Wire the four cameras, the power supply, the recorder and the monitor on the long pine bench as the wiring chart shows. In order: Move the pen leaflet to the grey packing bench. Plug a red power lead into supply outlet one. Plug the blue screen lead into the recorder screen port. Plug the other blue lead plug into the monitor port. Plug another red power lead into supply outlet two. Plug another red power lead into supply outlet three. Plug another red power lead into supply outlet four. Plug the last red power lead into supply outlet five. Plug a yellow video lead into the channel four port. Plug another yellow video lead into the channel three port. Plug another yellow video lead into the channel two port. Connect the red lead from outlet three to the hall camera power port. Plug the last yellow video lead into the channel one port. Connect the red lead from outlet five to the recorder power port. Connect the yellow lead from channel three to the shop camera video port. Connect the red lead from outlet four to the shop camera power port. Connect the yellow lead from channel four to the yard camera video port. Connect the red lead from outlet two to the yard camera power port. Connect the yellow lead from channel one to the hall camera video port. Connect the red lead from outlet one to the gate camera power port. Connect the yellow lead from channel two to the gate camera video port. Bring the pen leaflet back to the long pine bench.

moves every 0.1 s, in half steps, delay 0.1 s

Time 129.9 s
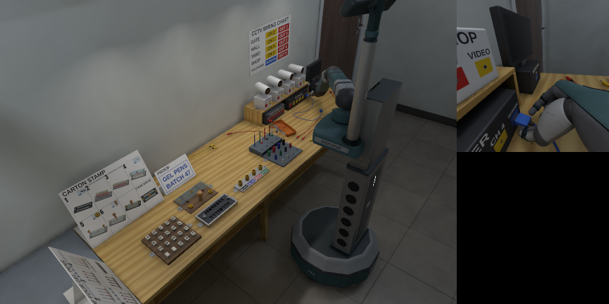C536 R629803829450571550571500571013t515527624i515568625m506543574e635710714

hold
Rt500505500i500496500
R498498499
Rt500505500i500496500
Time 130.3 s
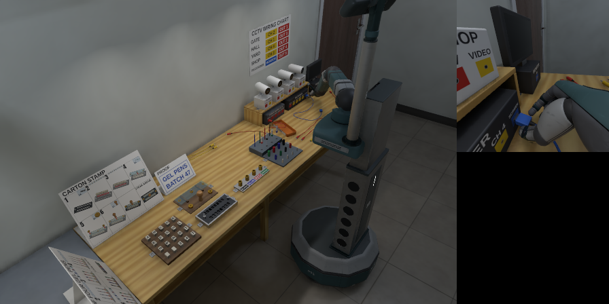C536 R629803829450571550571500571011t515529625i515566625m506543574e635710714

Rt500499500i500496500
Ri500496500
Rt501506499i500495499
Rt503520494i503484494m500501498
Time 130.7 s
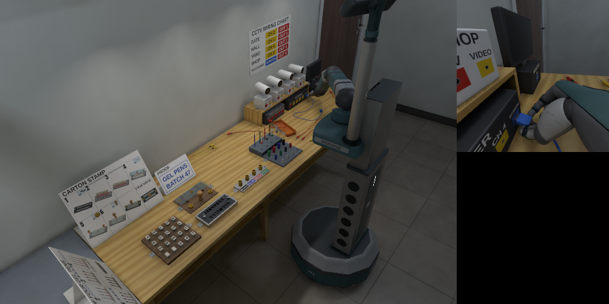C536 R629803829450571550570500571008t514529625i515562625m506543574e635710714

Rt504532488i505474488m500500497
Rt504533485i506471485m500500497
Ri506470485m500500497
R502500501m500500497
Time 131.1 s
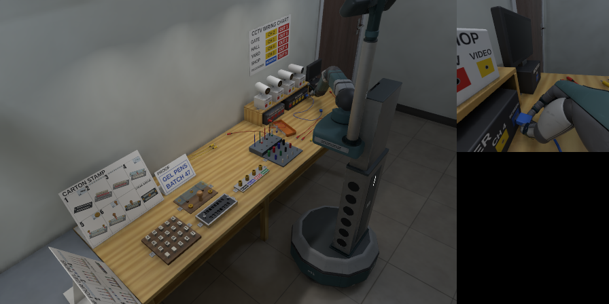C536 R629803829450571550570500571004t515533624i516561625m506543571e635710714

Rt504532486m500500497
Rm500500497
hold
Rm500500497
hold
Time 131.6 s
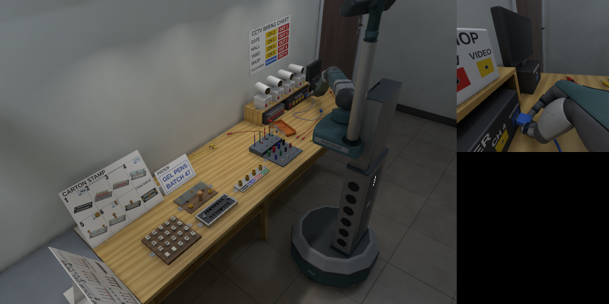C536 R629803829450571550570500571005t515533624i516561625m506544566e635710714

R499498502m500500497
R497498503
R494498504
R492498504500500500500m500501499
R488498504500498500500
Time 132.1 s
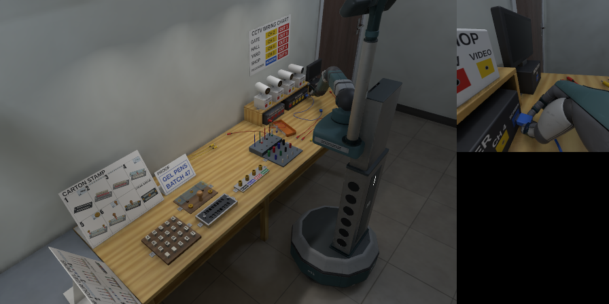C536 R629803829450571550570500571005t513533624i516561625m507544564e635710714

R487498506
R487498508
R485498508
R485498508
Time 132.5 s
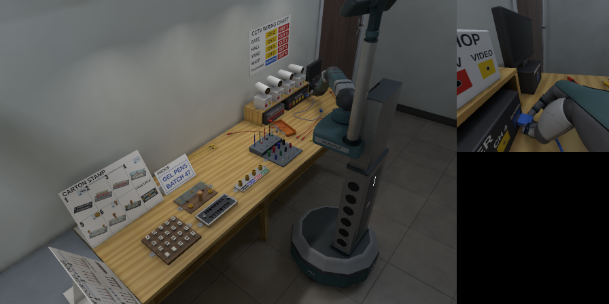C536 R629802829450571549570500571005t512533624i515561625m507545563e634711714

R485498508
hold
Rt509531486i506470486
Rt507531486
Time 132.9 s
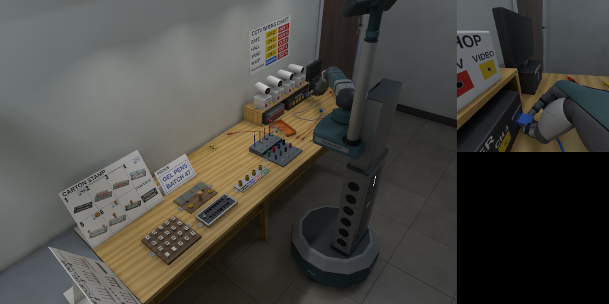C536 R628802830449571549570501571004t512534624i515562625m507545563e634710714

hold
hold
R491502503
R494504498
R501504496500500500500
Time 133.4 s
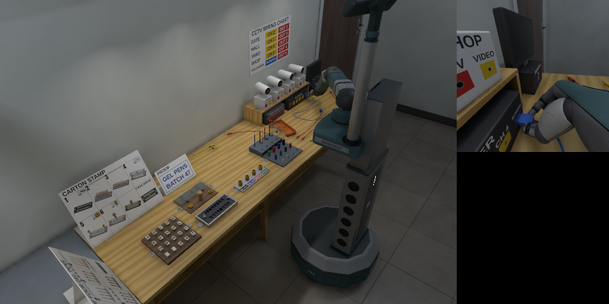C536 R628802829450571549570500571004t512535623i515563625m507545563e634710714

R505504497500502500500
R505504497
R505502497
hold
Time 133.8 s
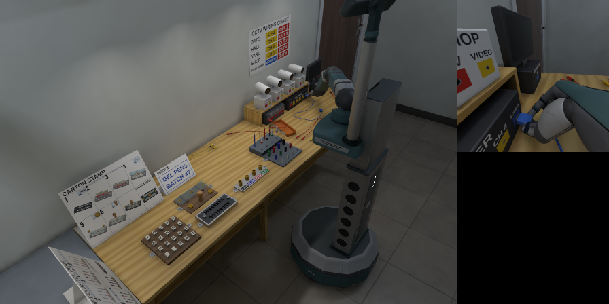C536 R629803829450571550571500571004t514534624i515562625m507545563e635710714

hold
R504498499
R506498500
R503498503
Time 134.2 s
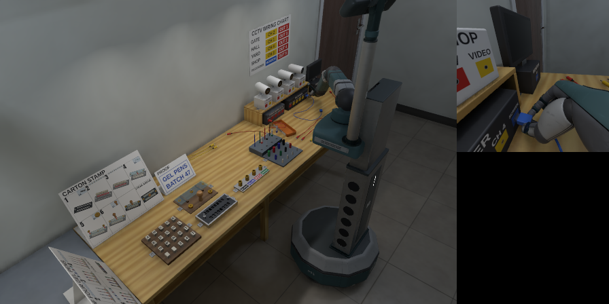C536 R629803829450571550571500571004t513534624i515562625m507545563e635710714

R494498504
R491498503
R488498504500498500500
R485498506
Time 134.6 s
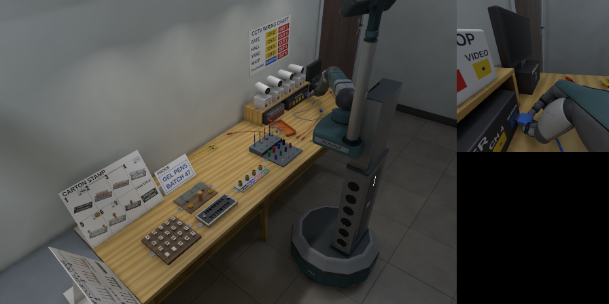C536 R630802829450571550571501571004t513534624i515562625m507545563e635710714

R485498506
R485498508
R482498509
R480498508
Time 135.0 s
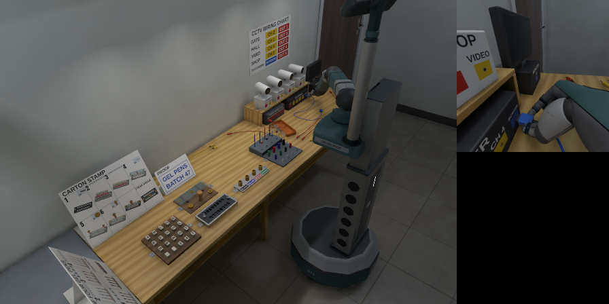C536 R630802829450571549571501571004t512535623i515563625m507545563e635710714

R480498510503496499500
hold
hold
hold
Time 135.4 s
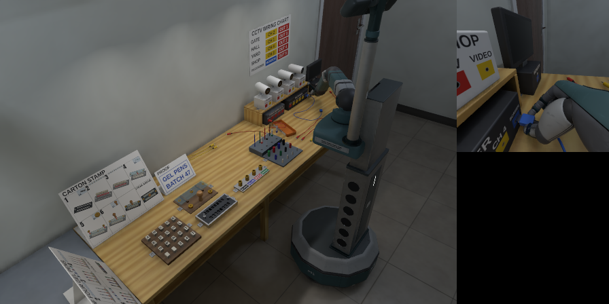C536 R629802830450571549570500571004t510535623i515563625m507545563e635711714

R486500504500500500500
R492502497
R497506497
R499506497500500500500
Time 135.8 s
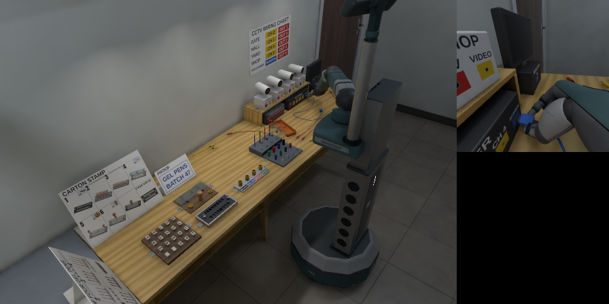C536 R629802829450571549570500571004t511535623i515563625m507545563e635710714

R503502499
R504500499
R503500499500500500500
hold
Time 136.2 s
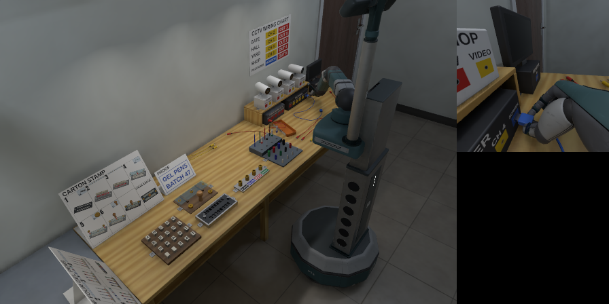C536 R629803829450571549571500571004t512534623i515562625m507545563e635710714

R500500500
hold
hold
R500498500t506531486i506469485
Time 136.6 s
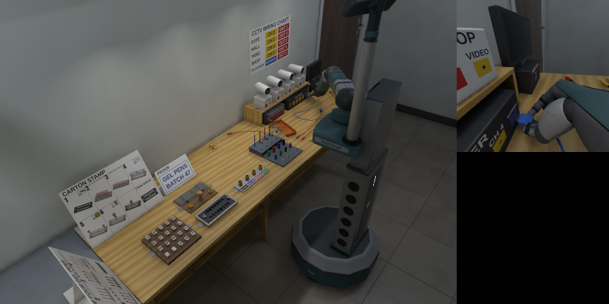C536 R630803829450571550571500571004t512534623i515562625m507545563e635710714

R497498501
R495498503
R492498504
R492498504
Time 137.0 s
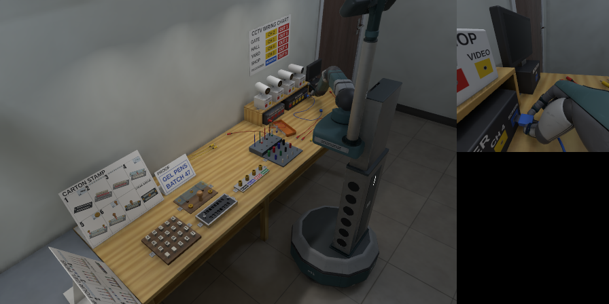C536 R629803829450571549571500571004t510535623i516562625m507545563e635710714

R489498503500498500500
R488498504
R488498504
R486500504
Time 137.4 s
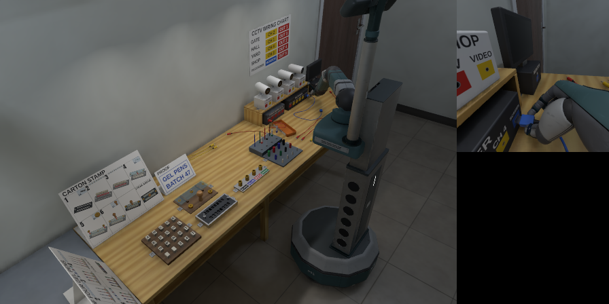C536 R629802829450571549570501571003t508535623i516562625m507545563e635710714

R486502504
R484500505500498500500
Rt513528488
hold
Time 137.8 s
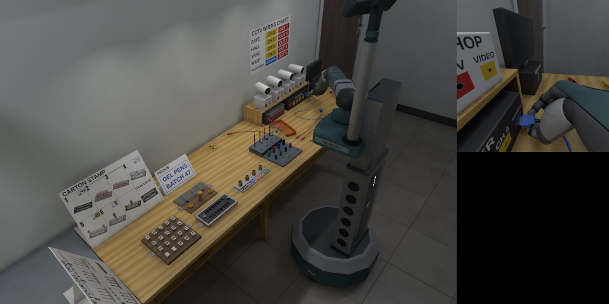C536 R628802830450571549570501571002t505537622i516563625m507545563e634710714

hold
R489504501t515527488
R493506496
R496506492500500500500
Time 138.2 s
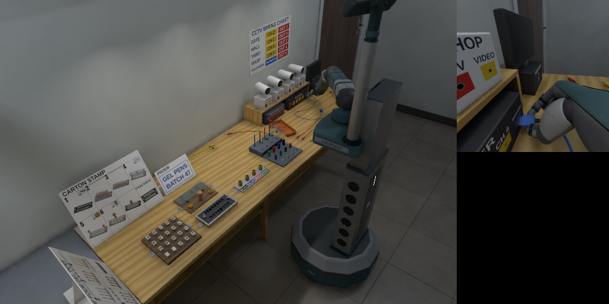C536 R628802829450571549570500571002t506537622i516563625m507545563e634710714

R502504488
R515502482500502500500t514529487
R528500478500504500500
R524498485502504501500
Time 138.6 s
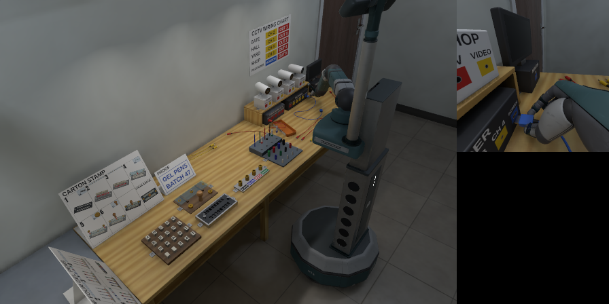C536 R630802826450571550571500571003t510535623i516563625m507545563e635708714

R511500493
hold
hold
Rt505531486
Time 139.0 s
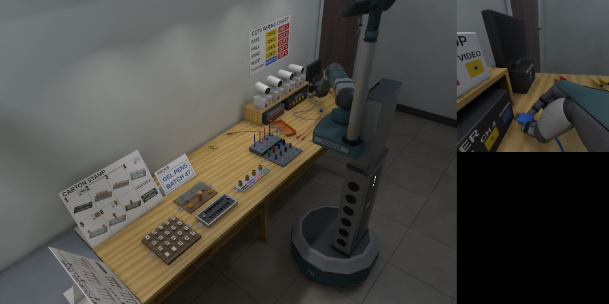C536 R633802825451571551572500569004t514534624i516563625m507545563e636705714

hold
R498500499
R498502499506496494500
R499504502513492485500
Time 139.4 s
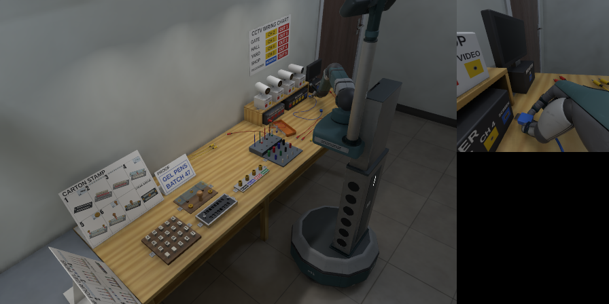C536 R633802825451571551572499570004t514534624i516563625m507545563e636705714

R493506508518490485500
R487506513518490485500
R485504512509492490500
R489500509503496497500t504531486
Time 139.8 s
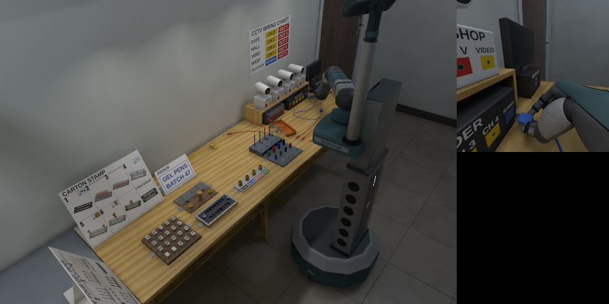C536 R631804827455570556565483574004t514534624i516563625m507545563e635711714

hold
R497500501502500501500
hold
hold
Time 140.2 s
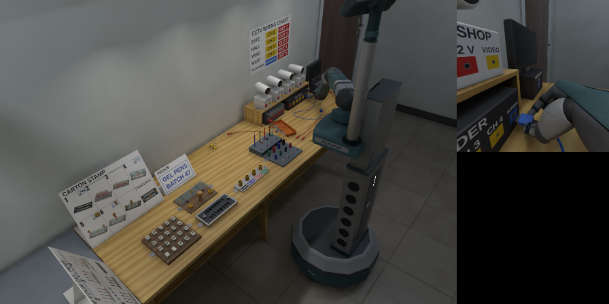C536 R630803828455569556565482574004t511535623i516563625m507545563e635712714

R501500498
hold
R502498501
R503496505
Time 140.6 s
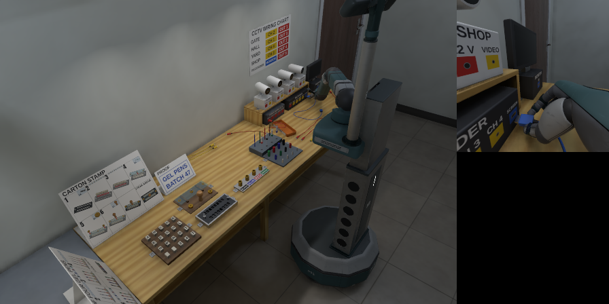C536 R630803828455569556565482574004t510535623i516563625m507545563e635712714

R502494507
hold
hold
R500498500
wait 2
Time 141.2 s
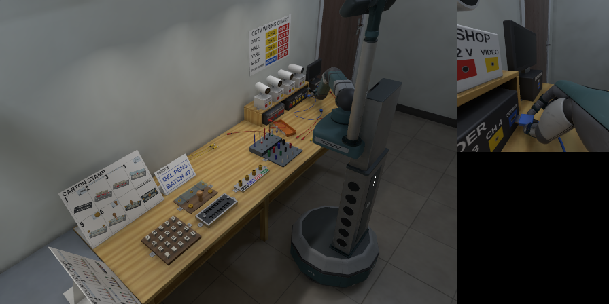C536 R631802829455569556565482574004t510535623i516562625m507545563e635712714

hold
R499500502
R498500506
hold
R497502503
